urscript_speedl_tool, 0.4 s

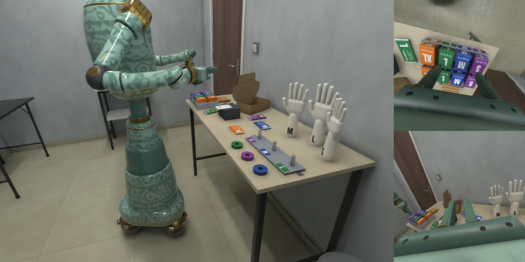R 60 148 942, 71 -1 70, 70 -1 -72, 20. L -42 356 1625, 15 99 5, -26 0 97, 80. Base. Camera 525, -2 43 90, 100 5 0

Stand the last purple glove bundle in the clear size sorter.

halt
